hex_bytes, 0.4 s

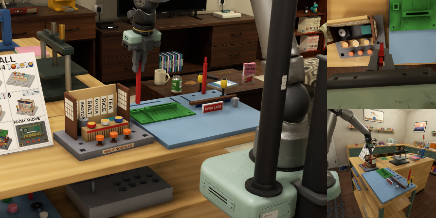R -62 467 1608, -10 98 15, 84 0 55, 11. Base. Camera 701, 1 35 94, 100 -4 0

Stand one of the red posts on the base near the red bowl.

7A726A7948028017C9FF2800800800
